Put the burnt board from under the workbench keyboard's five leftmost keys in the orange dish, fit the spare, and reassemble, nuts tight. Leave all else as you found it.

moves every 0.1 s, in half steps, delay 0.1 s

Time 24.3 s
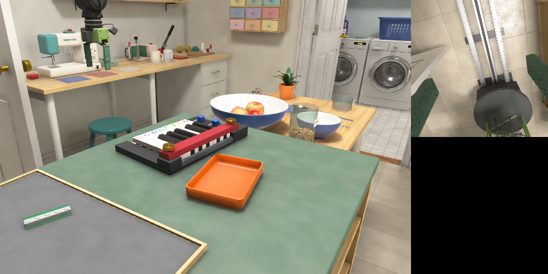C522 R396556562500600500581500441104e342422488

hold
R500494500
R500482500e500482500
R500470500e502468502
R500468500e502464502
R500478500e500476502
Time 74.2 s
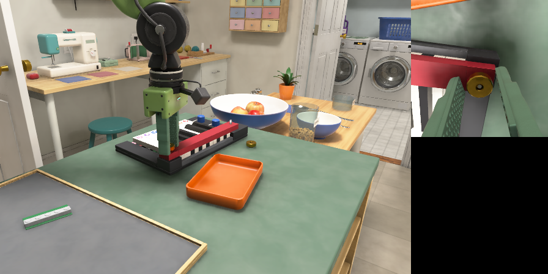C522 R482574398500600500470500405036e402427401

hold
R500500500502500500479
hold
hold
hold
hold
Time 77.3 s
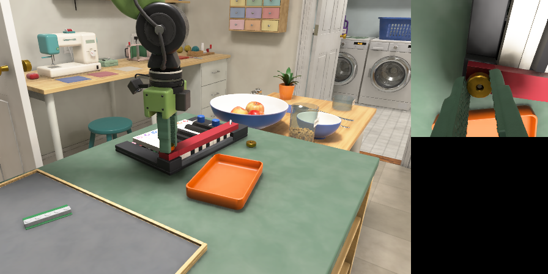C522 R481574398500600500524500597024e401427401

hold
R500500500500500500500
hold
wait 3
R500500500500500500510
R500500500500500500509
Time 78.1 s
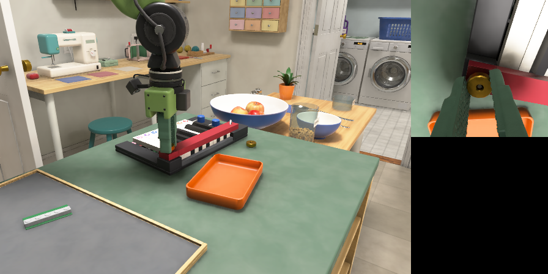C522 R481574398500600500522500598024e401427401

hold
hold
R500500500500518500500
R502500500500550500500
R502500500500572500500
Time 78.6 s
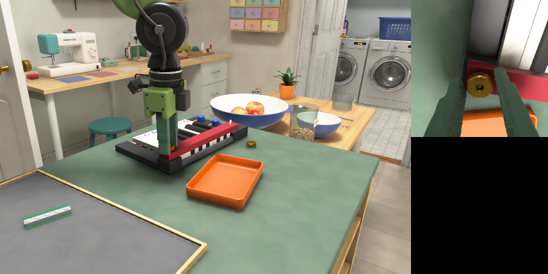C522 R481574398500600500532500595033e401427401

R500500500500578500500
R500500500500578500500
R500500500500578500500
R500500500500580500500
R500500500500582500500
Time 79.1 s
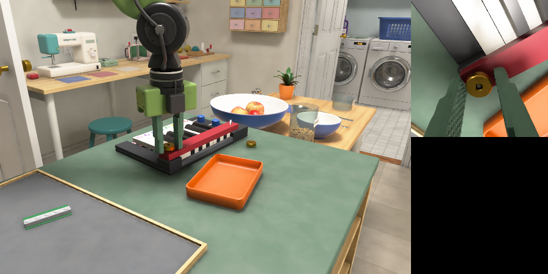C522 R482574398500600500588500548033e402427401

R500500500500582500500
R500500500500580500500
R500500500500580500500
R500500500500582500500
R500500500500582500500
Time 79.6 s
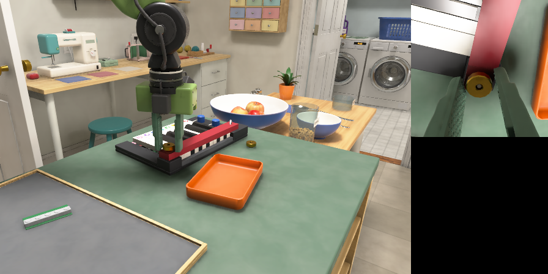C522 R482574398500600500596500472033e402427401

R500500500500580500500
R500500500500580500500
R500500500500582500500
R500500500500582500500
R500500500500582500500
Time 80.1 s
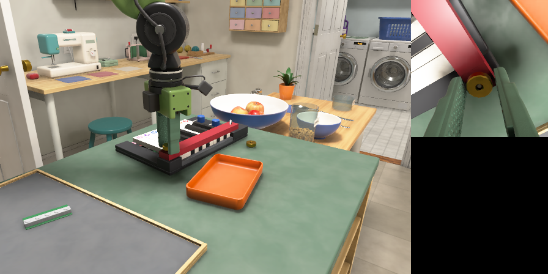C522 R482574398500600500549500413033e402427401

R500500500500582500500
R500500500500580500500
R500500500500580500500
R500500500500582500500
R500500500500582500500
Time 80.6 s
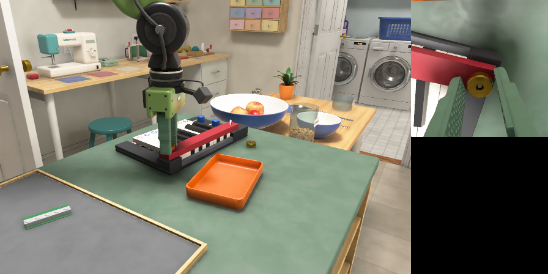C522 R481574398500600500473500404033e402427401

R500500500500580500500
R500500500500580500500
R500500500500582500500
R500500500500582500500
R500500500500582500500
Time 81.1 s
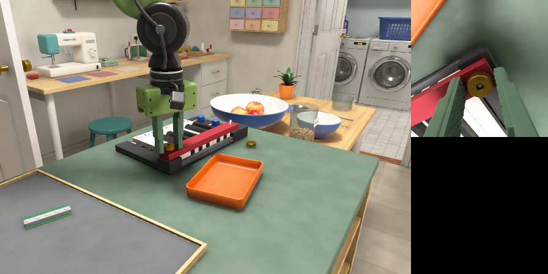C522 R481574398500600500413500450033e402427401

R500500500500582500500
R500500500500580500500
R500500500500580500500
R500500500500582500500
R500500500500582498500
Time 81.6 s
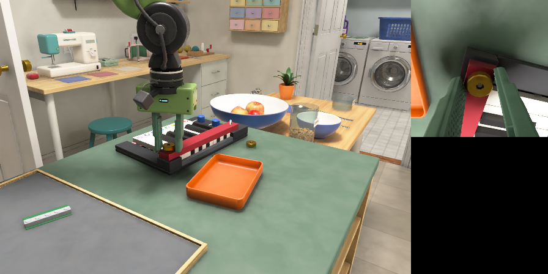C522 R481574398500600500403500526033e402427401

R500500500500580498500
R500500500500580500500
R500500500500582500500
R500500500500580500500
R500500500500578500500
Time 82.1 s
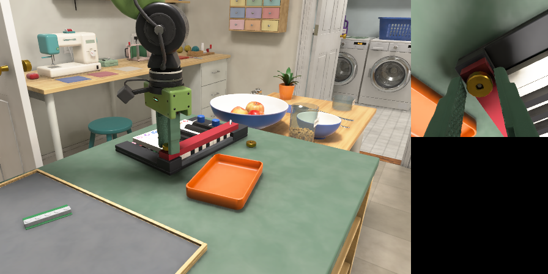C522 R481574398501600500449500586033e401427401

R500500500500564500482
R500500500500532500500
hold
hold
hold
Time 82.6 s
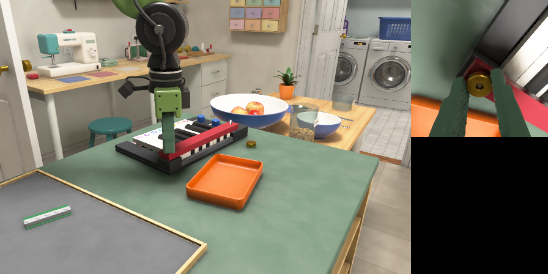C522 R481574398500600500484500599026e401427401

R500500500500500500500
R502500500500484500500
R500500500500452500500
R502500500500428500500
R500500500500418500500
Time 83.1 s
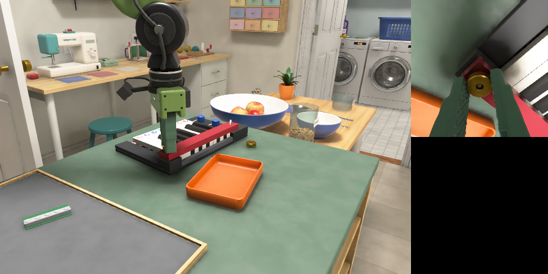C522 R481574398500600500461500592025e401427401

R500500500500418500500
R500500500500418500500
R502500500500418500500
R502500500500418500500
R502500500500420500500
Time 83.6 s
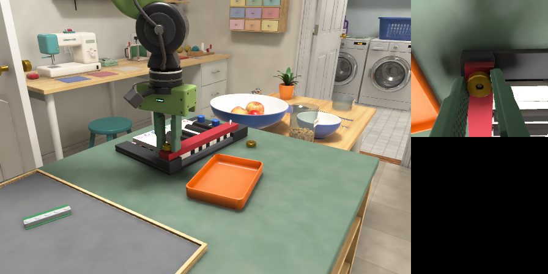C522 R481574398500600500407500537025e401427401

R500500500500420500500
R500500500500418500500
R502500500500418500500
R502500500500418500500
R502500500500418500500
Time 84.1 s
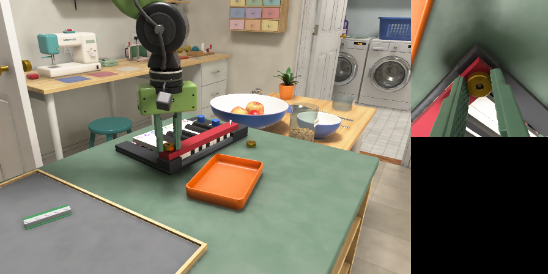C522 R481574398500600500408500461025e401427401

R502500500500420500500
R502500500500420500500
R502500500500418500500
R502500500500418500500
R502500500500418500500
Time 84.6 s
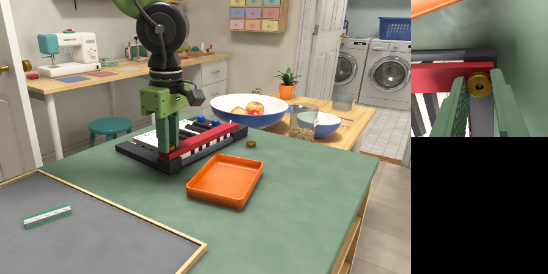C522 R481574398500600500461500408025e402427401

R502500500500418500500
R502500500500420500500
R502500500500420500500
R502500500500418500500
R502500500500418500500
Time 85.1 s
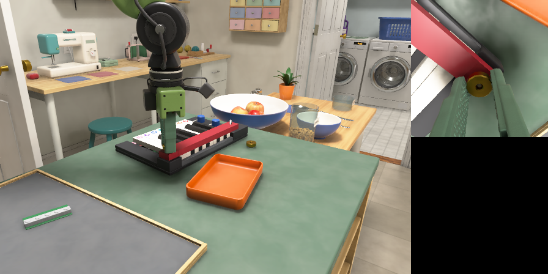C522 R481574398500600500537500407025e402427401

R502500500500418500500
R502500500500418500500
R502500500500420500500
R502500500500420500500
R502500500500418500500
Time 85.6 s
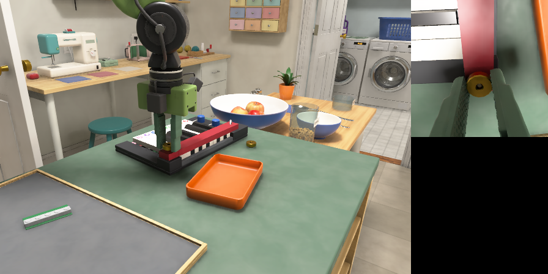C522 R481574398500600500592500460025e401427401

R502500500500418500500
R502500500500418500500
R502500500500418500500
R502500500500418500500
R502500500500420500500
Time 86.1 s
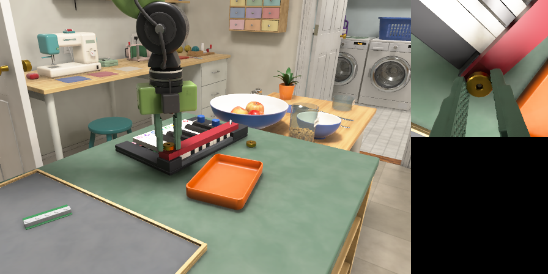C522 R481574398500600500593500536025e401427401

R502500500500420500500
R502500500500418500500
R502500500500418500500
R502500500500420500500
R502500500500440500500
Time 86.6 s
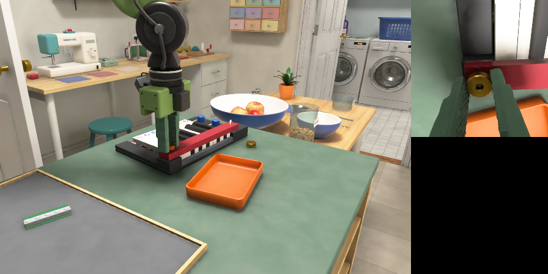C522 R481574398500600500541500591025e401427401

R500500500500472500500
hold
hold
R502500500500502500510
R502500500500502500507
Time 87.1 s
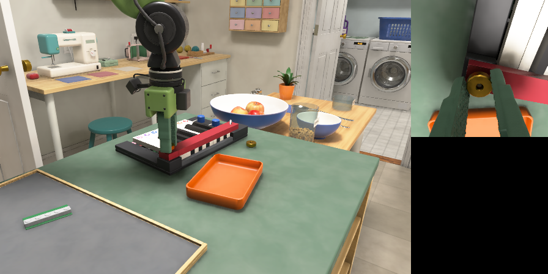C522 R481574398500600500522500598025e401427401

R500500500
hold
R500500500500508500500
R500500500500536500500
R500500500500564500500
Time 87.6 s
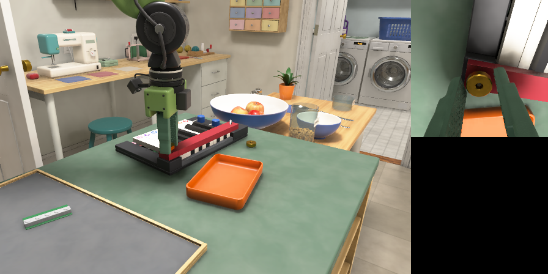C522 R482574398500600500529500596032e401427401

R500500500500576500500
R500500500500578500500
R500500500500580500500
R500500500500580500500
R500500500500580500500
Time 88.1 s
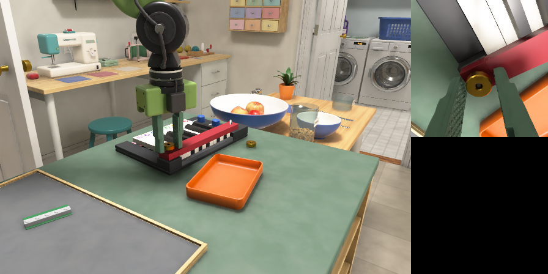C522 R482574398500600500585500552032e401427401

R500500500500580500500
R500500500500582500500
R500500500500582500500
R500500500500580500500
R500500500500580500500
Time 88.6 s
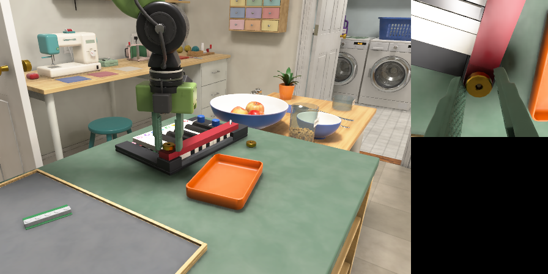C522 R482574398500600500597500477032e401427401

R500500500500582500500
R500500500500582500500
R500500500500582500500
R500500500500582500500
R500500500500580500500
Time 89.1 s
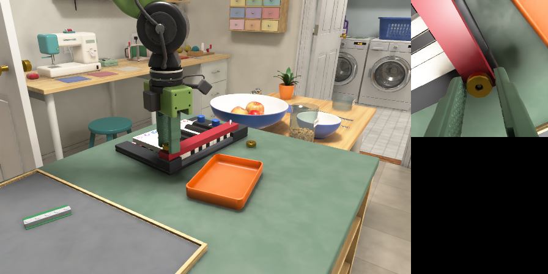C522 R482574398500600500553500415032e401427401

R500500500500580500500
R500500500500582500500
R500500500500582500500
R500500500500582500500
R500500500500582500500
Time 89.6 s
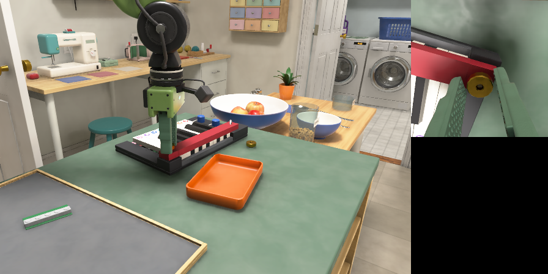C522 R482574398500600500478500402032e402427401

R500500500500580500500
R500500500500580500500
R500500500500582500500
R500500500500582500500
R500500500500582500500
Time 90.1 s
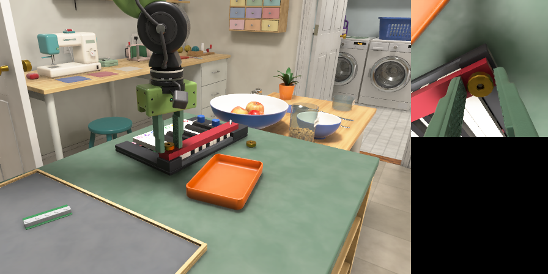C522 R482574398499600500416500446032e402427401

R500500500500580498500
R500500500500580498500
R500500500500582500500
R500500500500582500500
R500500500500582500500
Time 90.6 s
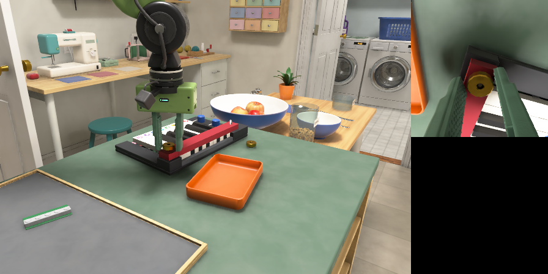C522 R482574398500600500402500521032e401427401

R500500500500580500500
R500502500500578500500
R500500500500578500500
R500500500500580500500
R500500500500580500500
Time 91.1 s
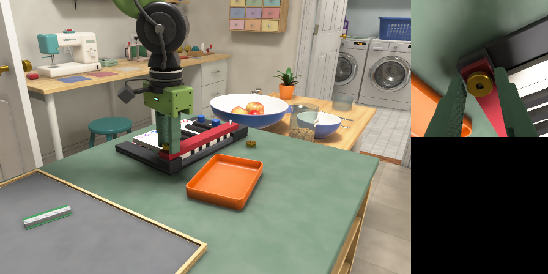C522 R482574398500600500444500583032e401427401

R500500500500574500483
R500500500500548500500
hold
hold
hold
